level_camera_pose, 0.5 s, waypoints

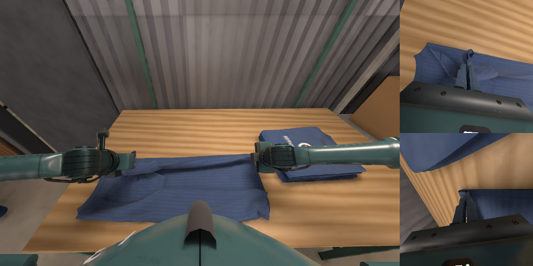R 237 484 361, 0 81 58, 0 58 -81, 5. L -262 422 300, -1 80 59, 100 0 1, 5. Base. Head 0 43. Camera 1330, 0 68 73, 100 0 0
R559621340500581558500558419005 L435606325499580559600500501005 B500500500 E500500

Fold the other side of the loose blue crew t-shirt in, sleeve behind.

R559624337500576565500565424006 L435616320499581559600500501006
